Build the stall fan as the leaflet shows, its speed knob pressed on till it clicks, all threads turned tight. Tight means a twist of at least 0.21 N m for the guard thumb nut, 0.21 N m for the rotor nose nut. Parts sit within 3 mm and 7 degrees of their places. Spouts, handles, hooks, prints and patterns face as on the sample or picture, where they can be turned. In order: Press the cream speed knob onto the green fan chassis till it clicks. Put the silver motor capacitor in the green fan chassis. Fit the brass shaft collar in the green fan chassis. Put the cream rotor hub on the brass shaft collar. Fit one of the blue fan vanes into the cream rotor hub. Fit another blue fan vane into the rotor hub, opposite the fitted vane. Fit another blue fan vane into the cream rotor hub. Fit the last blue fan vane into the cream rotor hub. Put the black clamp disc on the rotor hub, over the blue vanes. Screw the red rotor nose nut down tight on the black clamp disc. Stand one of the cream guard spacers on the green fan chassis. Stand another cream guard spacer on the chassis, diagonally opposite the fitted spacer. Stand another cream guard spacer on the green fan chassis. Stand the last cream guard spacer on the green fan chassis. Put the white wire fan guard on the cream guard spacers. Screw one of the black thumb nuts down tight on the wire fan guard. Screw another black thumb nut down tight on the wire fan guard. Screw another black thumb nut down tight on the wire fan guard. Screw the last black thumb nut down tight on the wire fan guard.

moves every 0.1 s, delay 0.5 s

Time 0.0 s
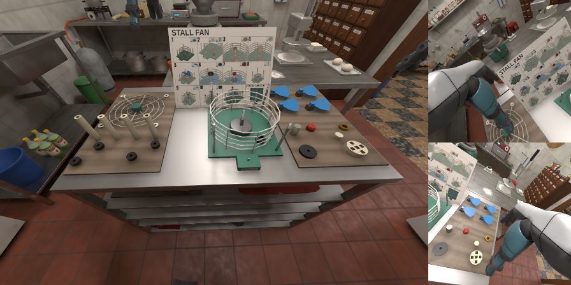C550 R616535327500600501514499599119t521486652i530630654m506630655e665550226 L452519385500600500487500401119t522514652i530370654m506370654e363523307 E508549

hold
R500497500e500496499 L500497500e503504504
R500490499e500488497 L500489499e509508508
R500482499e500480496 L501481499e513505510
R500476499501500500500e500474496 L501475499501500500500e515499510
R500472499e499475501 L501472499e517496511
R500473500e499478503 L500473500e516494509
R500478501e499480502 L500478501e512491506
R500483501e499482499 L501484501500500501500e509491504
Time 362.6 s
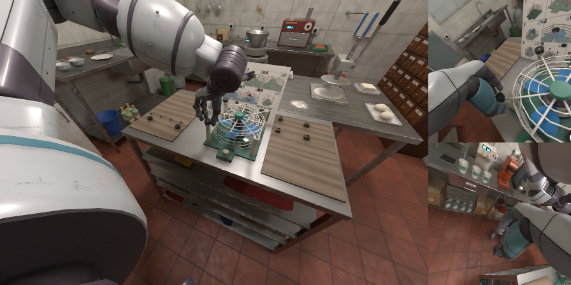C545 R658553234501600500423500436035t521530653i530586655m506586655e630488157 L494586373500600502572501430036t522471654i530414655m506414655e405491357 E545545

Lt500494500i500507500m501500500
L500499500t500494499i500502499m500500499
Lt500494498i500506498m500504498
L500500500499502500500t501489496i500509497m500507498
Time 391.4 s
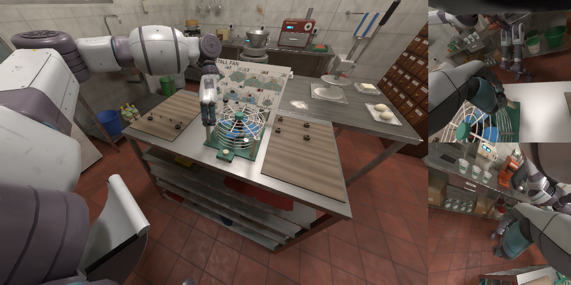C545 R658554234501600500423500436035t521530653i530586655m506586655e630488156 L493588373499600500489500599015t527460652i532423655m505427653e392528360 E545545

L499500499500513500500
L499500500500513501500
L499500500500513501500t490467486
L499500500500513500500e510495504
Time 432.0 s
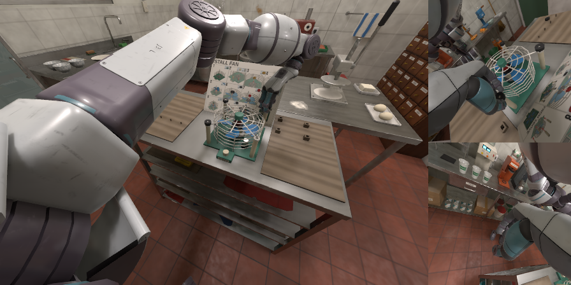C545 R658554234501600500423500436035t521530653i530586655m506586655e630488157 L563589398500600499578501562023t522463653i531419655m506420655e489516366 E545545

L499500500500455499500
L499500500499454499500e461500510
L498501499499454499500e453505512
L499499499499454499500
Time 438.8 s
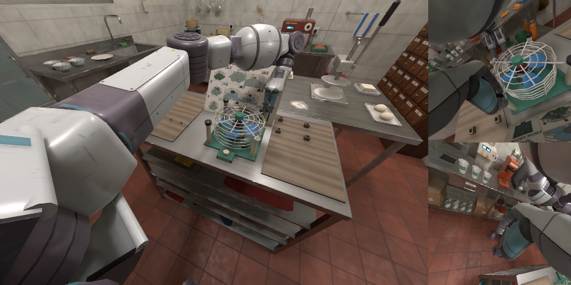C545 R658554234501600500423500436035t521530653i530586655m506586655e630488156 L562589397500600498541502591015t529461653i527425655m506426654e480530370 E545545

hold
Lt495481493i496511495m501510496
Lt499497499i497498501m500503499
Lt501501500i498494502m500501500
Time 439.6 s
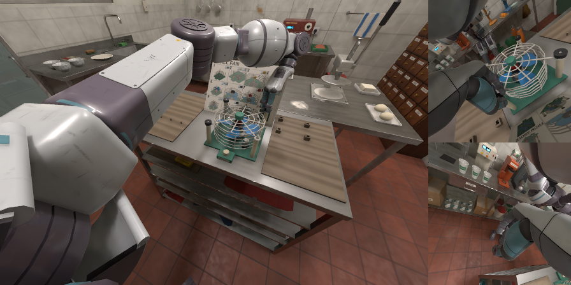C545 R658554234501600500423500436035t521530653i530586655m506586655e630488156 L562589398500600499553501585012t527460652i533431653m506424654e484523368 E545545

Lt495508500i499490499m500492499
Lt493510500i498489499m500491500
Lt494505501i498493500m500494501
Lt497500501i499499501m500498501
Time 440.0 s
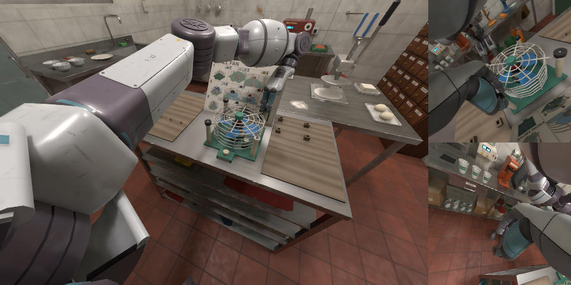C545 R658554234501600500423500436035t521530653i530586655m506586655e630488156 L562589398500600499554501584019t529463653i532424655m506423655e484523368 E545545

Li500502500
Lt499498500
hold
hold
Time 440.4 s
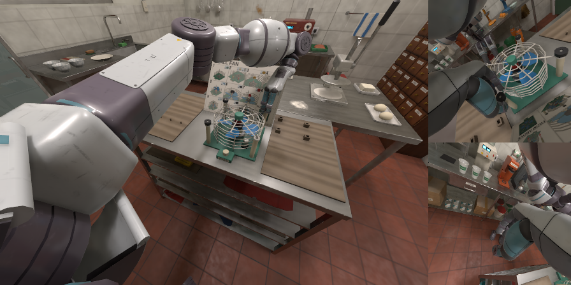C545 R658554234501600500423500436035t521530653i530586655m506586655e630488156 L563589397500600499554501584037t524471653i531413654m506415654e484523368 E545545

L500491500e500492499
L500481500500498500500t500502500i500498501m500498500e500484497
L498472499500493500500e496482499
L495470500500488500500i500498500e489486501
L486475503500483500500e476490505
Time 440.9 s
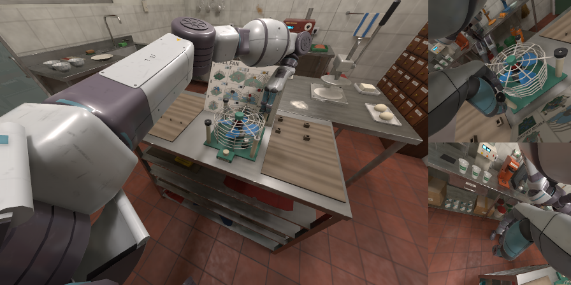C545 R658554234501600500423500436035t521530653i530586655m506586655e630488156 L563589398500600500554501584035t522470654i530415654m506414655e484523368 E545545

L477481505500481500500e464491507
L466493506499481500500e453497509
L458503507499481500500e445501509
L454508508499480500500
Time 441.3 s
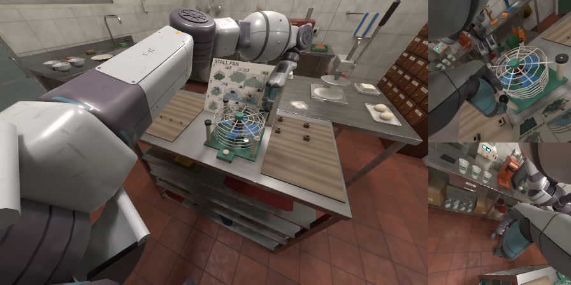C545 R658554234501600500423500436035t521530653i530586655m506586655e630488156 L563582398499600500550501587038t521471653i530413655m506413655e484518368 E545545

L453509508499480499500
L453510508499481499500
L453509508499481500500e442506498
L454508507499481500500e444505495
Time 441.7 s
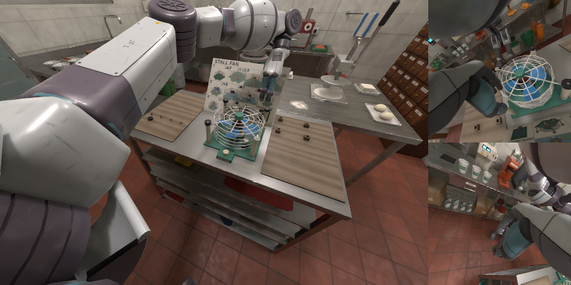C545 R658554234501600500423500436035t521530653i530586655m506586655e630488157 L554574399499600501526500596039t521472653i530412654m506412655e470514371 E545545

L454508507500481500500e445507493
L454509507500481500500e445509490
L454509508500481499500e446511488
L453510508499481499500e448513486
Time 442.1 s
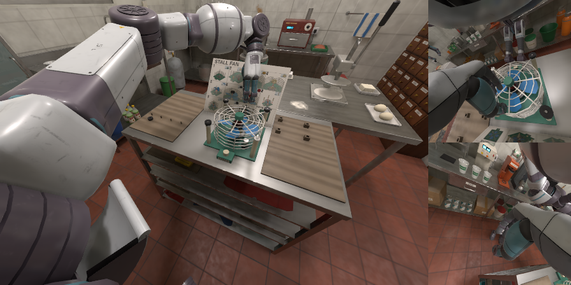C545 R658554234501600500423500436035t521530653i530586655m506586655e630488156 L534577403499600500498499600039t521472653i530412654m506412655e444518373 E545545

L454509508499481500500e451513484
L454509507500481500500e451513481
L454509507500481500500e453512479
L454509507500481500500
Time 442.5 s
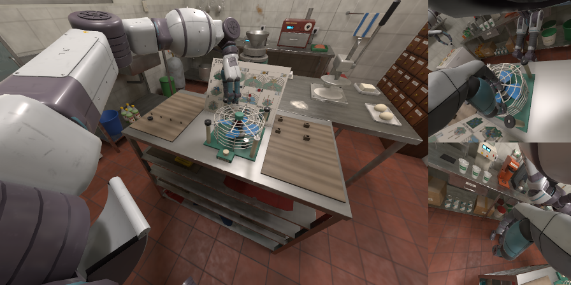C545 R658554234501600500423500436035t521530653i530586655m506586655e630488156 L515580406499600501470499595039t521472653i530412654m506412655e420520370 E545545

L454509508500481500500
L454509508500481500500
L454509507500481500500
L454509507500481500500
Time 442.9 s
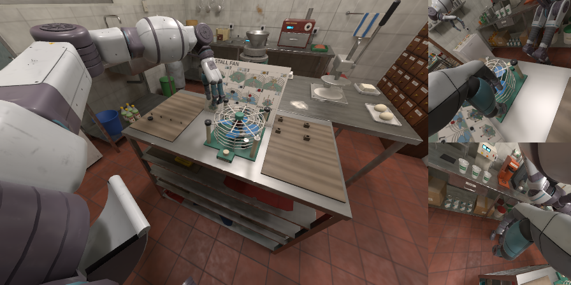C545 R658554234501600500423500436035t521530653i530586655m506586655e630488156 L495584410499600501444499583039t521472653i530412654m506412655e399525363 E545545

L454509507500481500500
L454509507500481500500
L454509507500481500500
L455509508500481500500
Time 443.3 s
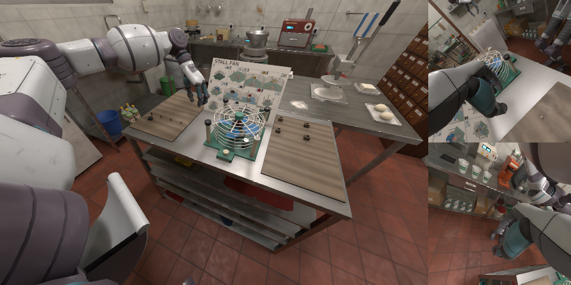C545 R658554234501600500423500436035t521530653i530586655m506586655e630488156 L475588413499600501423498564039t521472653i530412654m506412655e381532353 E545545

L454510508500481500500e477518473
L454509508500481500500
L455509507500481500500
L454510507500481500500
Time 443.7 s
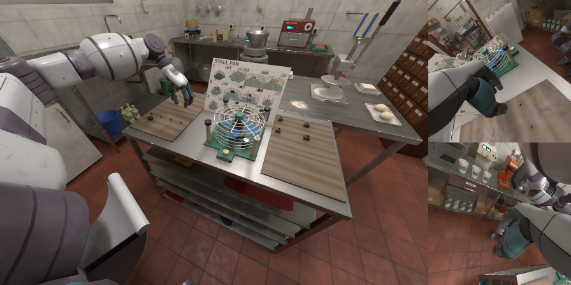C545 R658554234501600500423500436035t521530653i530586655m506586655e630488156 L455591417498600501408498539039t521472653i530412654m506412655e366540342 E545545

L455509507500481500500
L457508507500482501500e486514476
L461508506501484501500e488512479
L471508505501487500500e491508484
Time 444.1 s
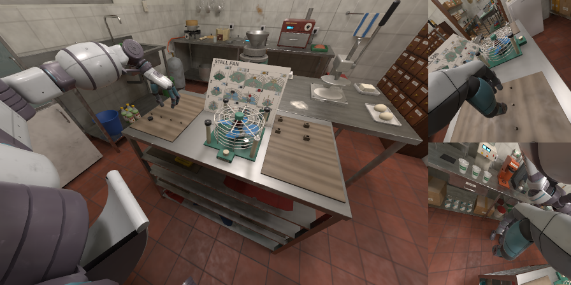C545 R658554234501600500423500436035t521530653i530586655m506586655e630488156 L435595420499600500401499511039t521472653i530412654m506412655e356547330 E545545

L482508503500490500500
L492507502500494501500
L497507501500496501500
L499505500
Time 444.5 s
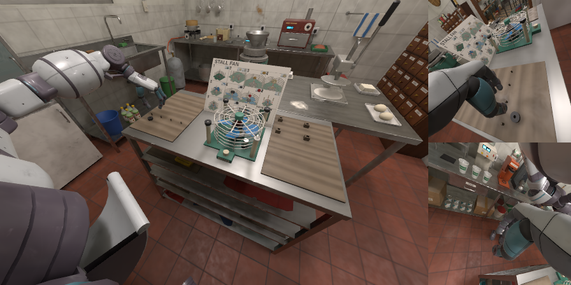C545 R658554234501600500423500436035t521530653i530586655m506586655e630488156 L416599423499600499401499484039t521472653i530412654m506412655e349552320 E545545

L499504500
hold
hold
L501500500500499500500
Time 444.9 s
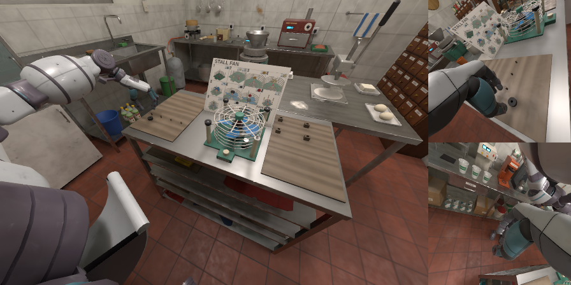C545 R658554234501600500423500436035t521530653i530586655m506586655e630488156 L407602425499600500405499469039t521472653i530412654m506412655e346554315 E545545

hold
hold
hold
hold
